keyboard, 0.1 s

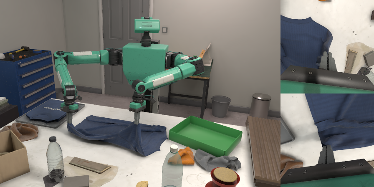R -455 790 1555, -5 99 -12, 91 -1 -41, 2. L -8 682 1348, -5 99 -11, -50 -12 -86, 3. Base. Camera 1687, 1 35 94, 100 -2 0

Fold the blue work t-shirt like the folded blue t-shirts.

R> d3 r3 w6 x2 L> d4 r3 w8 x2
